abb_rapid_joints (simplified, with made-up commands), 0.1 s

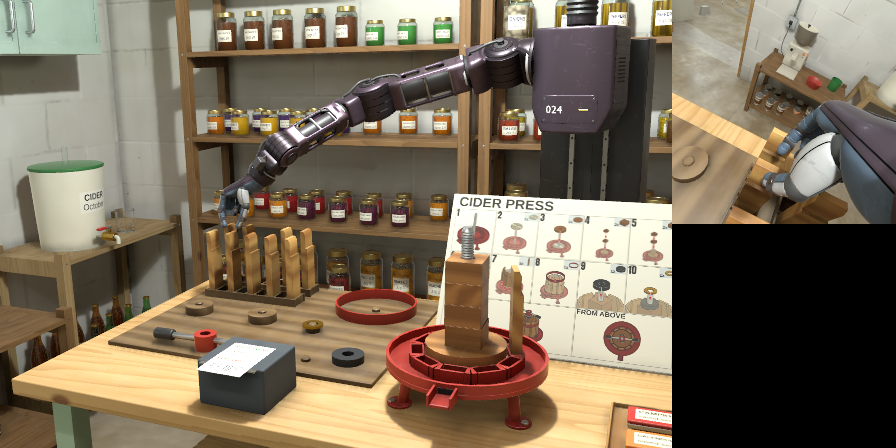R joints 56 66 -76 48 52 -41 92, 498 -634 180, 31 3 -95, 14 -99 2, 13, tips 13 21 104, 13 57 105, 5 36 63, -8 34 56, -17 33 50. Torso joints 810. Base. Camera 1692 448 526, -81 -54 -22, -55 83 -2
MoveAbsJ [56.1,66.0,-76.3,48.0,51.6,-41.3,92.1], v10, fine, tool0;
g_MoveTo 12.9;
Set_thumb [12.6,21.3,104.4];
Set_index [12.7,57.2,105.5];
Set_middle [5.3,36.5,62.7];
Set_ring [-8.5,33.9,55.8];
Set_little [-17.5,33.1,50.0];
Set_torso [809.5];
Set_base [0.0,0.0,0.0];

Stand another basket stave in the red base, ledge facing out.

MoveAbsJ [55.3,64.6,-76.2,45.5,52.3,-39.5,91.0], v100, fine, tool0;
g_MoveTo 13.2;
Set_thumb [13.0,21.1,104.8];
Set_index [12.6,57.5,105.5];
Set_middle [5.3,36.3,62.0];
Set_ring [-8.6,33.3,55.5];
Set_little [-18.0,33.1,50.1];
Set_base [0.1,0.1,0.0];
